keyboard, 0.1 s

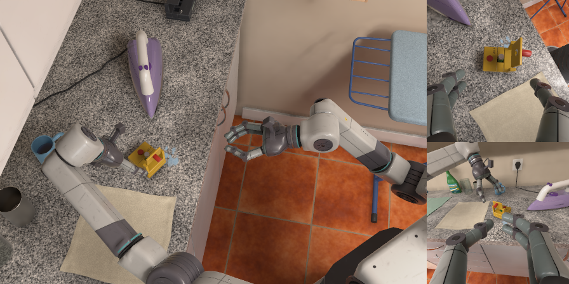R 31 1104 622, -95 32 8, 9 3 99, 13, tips 0 -16 145, 12 15 146, -12 15 146. L -253 1175 615, 28 91 32, 75 0 -66, 113, tips 0 66 145, 12 -64 147, -12 -64 147. Camera 1289, -1 87 49, 100 1 0

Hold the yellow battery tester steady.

-
